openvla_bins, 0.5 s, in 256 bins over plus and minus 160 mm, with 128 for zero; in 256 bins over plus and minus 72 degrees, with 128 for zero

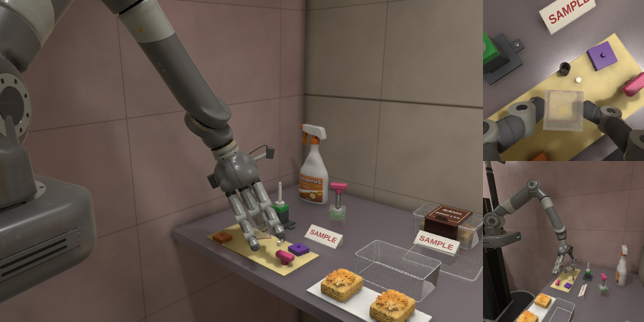R 43 139 957, 42 86 28, 11 26 -96, 36, tips 0 -31 176, 30 113 167, 0 29 177, -30 108 170. Camera 454, -2 -96 -26

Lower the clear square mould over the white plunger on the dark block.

140 57 137 127 100 121 36 128 128 128 128 126 129 128 128 128 128 127 129
